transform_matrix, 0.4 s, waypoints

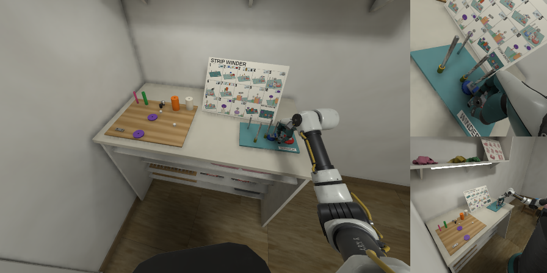R 560 -448 53, 0 0 -100, 100 8 0, 10, tips 16 29 124, 16 64 125, 6 45 62, -11 43 56, -22 41 51. Base. Head -8 43. Camera 100 -16 598, 68 -10 -72, -14 -99 0
matrix: -0.079 0.997 0.001 0.560 0.997 0.079 -0.001 -0.448 -0.001 0.001 -1.000 0.053; gripper: 0.010; thumb: 0.016 0.029 0.124; index: 0.016 0.064 0.125; middle: 0.006 0.045 0.062; ring: -0.011 0.043 0.056; little: -0.022 0.041 0.051
base: 0.000 0.000 0.000
head: -0.141 0.752

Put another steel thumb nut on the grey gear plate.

matrix: 0.468 0.884 -0.001 0.561 0.884 -0.468 0.002 -0.448 0.001 -0.002 -1.000 0.052; gripper: 0.000; thumb: 0.016 0.048 0.118; index: 0.018 0.046 0.119
